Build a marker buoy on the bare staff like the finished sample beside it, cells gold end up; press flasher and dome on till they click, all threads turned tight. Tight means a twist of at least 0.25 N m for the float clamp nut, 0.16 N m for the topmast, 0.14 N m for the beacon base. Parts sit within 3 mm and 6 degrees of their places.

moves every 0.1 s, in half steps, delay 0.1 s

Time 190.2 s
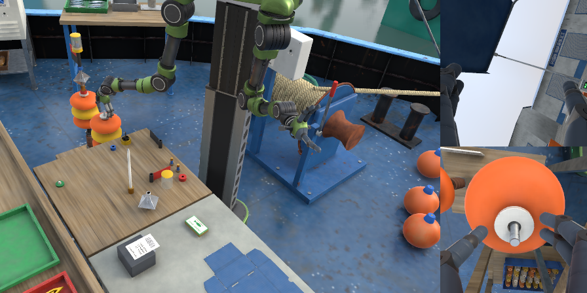C539 R364829712499600500577501436067t500457645i512541646m488542646e454744673 L603689514524441423518581444126t500575645i512426647m488426647e563743642

R500454500
R502454500
R502452498t500505500i500496500m500496500
R509450489i500495500m500495500
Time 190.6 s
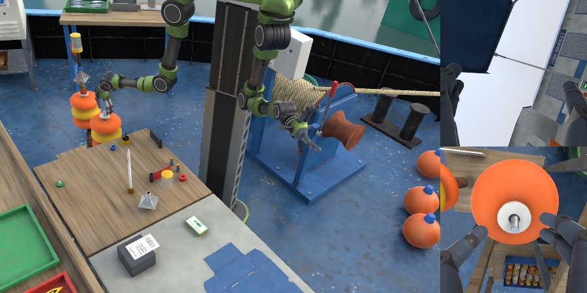C539 R364822712499600500577501436067t500457645i512541646m488542646e456744672 L603689514524441423518581444126t500575645i512426647m488426647e563743642

R516446473502496498500t500505500i500495500m500495500
R531448444505494494500t500501500i500499500m500499500
R546454414507490493500t500507500i500495500m500495500
R560464383509488491500t500502500i500498500m500498500
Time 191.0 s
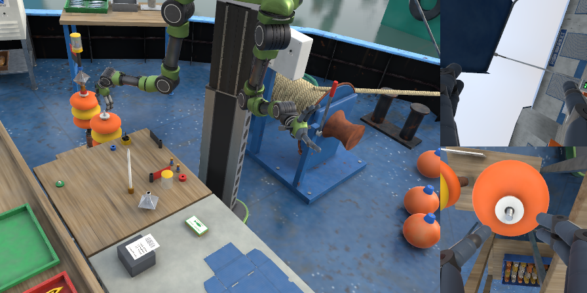C539 R367814707500600501578501437058t500462645i512537646m488537646e463745669 L603689514524441423518581444126t500575645i512426647m488426647e563743642

R572474364511488491500t500508499i500493499m500493499
R579482352513486491500t500499500i500500501m500499500
R582488349513486491500i500501500m500501500
R586494349513486491500
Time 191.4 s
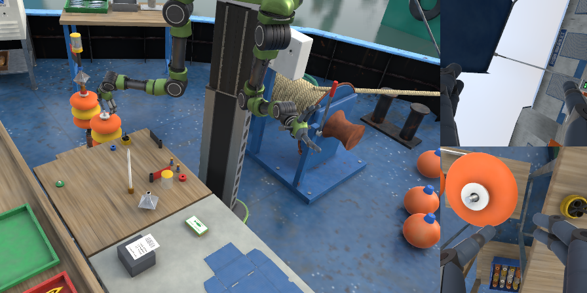C539 R377810687505600508582501443049t500467645i512533647m488533646e476745667 L603689514524442423518581444126t500575645i512426647m488426647e563743642

R591498351511486491500
R599500354509486493500
R607502361507486493500
R616504368505484494500
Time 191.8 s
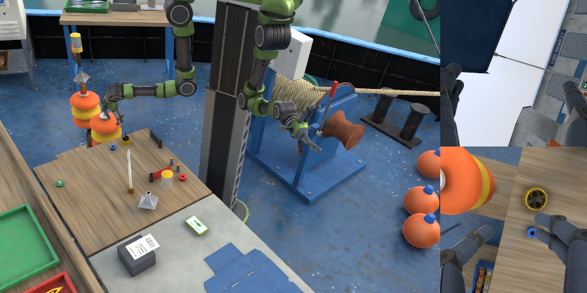C539 R389810667508599514586501448053t500465645i512535646m488535646e484745670 L603689514524442423518581444126t500575645i512426647m488426647e563743642

R623506376504484496500
R633508385500484498500
R640510396498484498500
R649512407494482499500
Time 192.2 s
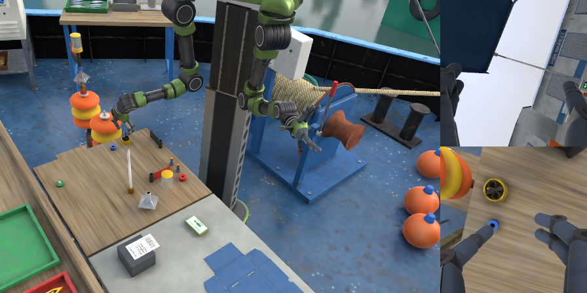C539 R410810646507598519590502457053t500465645i512535646m488535646e488743683 L603689514524442423518581444126t500575645i512426647m488426647e563743642

R654514415492482499500
R657514421490482501500
R661516426490482501500
R661518428490482501500
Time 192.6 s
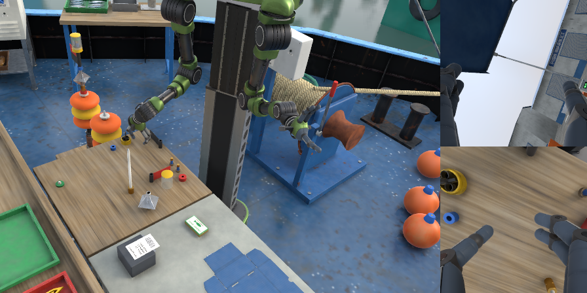C539 R433812632504599516594502465053t500465645i512535646m488535646e481741695 L604689514524442423518581444126t500575645i512426647m488426647e563743642

R661522428488482499500
R657524423488484499500
R656528419486486499500
R648532415486488499500
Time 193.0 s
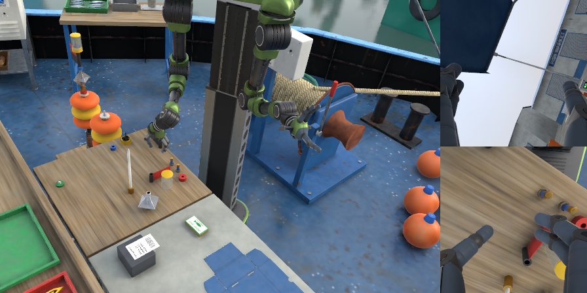C539 R457815621501599511597502474053t500465645i512535646m488535646e467742693 L603689514524441423518581444126t500575645i512426647m488426647e563743642

R640536414486488499500
R622540418488488499500
R603544427490486499500
R579548443492482499500
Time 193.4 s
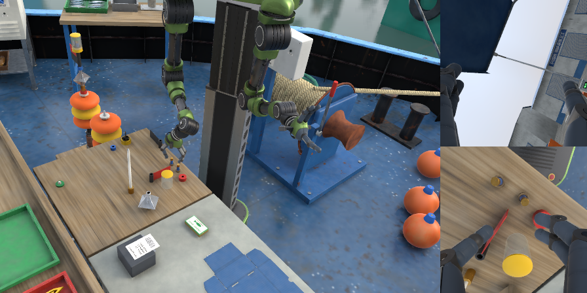C539 R477821609500600504598501481053t500465645i512535646m488535646e465745679 L603689514524442423518581444126t500575645i512426647m488426647e563743642

R556548461492480499500
R532536479494484497500
hold
hold
